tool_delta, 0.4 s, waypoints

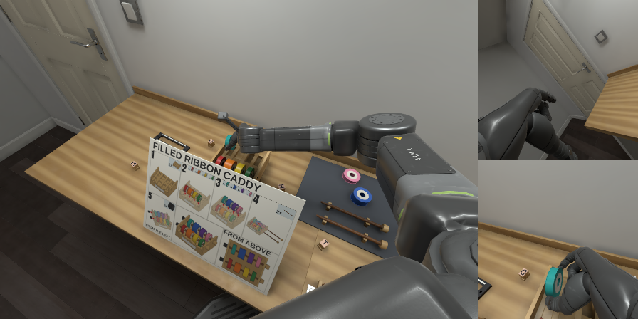R -27 577 569, -49 84 24, 44 0 90, 34, tips 14 13 125, 14 79 125, 7 45 63, -10 43 56, -22 41 51. L -622 335 172, -19 82 53, 28 57 -77, 72, tips 15 12 123, 15 -105 124, 6 -44 74, -10 -40 66, -22 -39 60. Base. Head -20 50. Camera 669, 0 77 64, 100 0 0

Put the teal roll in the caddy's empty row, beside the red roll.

R499500505500502500485t501515499i502484498m500500500r499500501l500500500 L500500500500500500499t500500500i500500501m500500500r500500500l500500500 B500500500
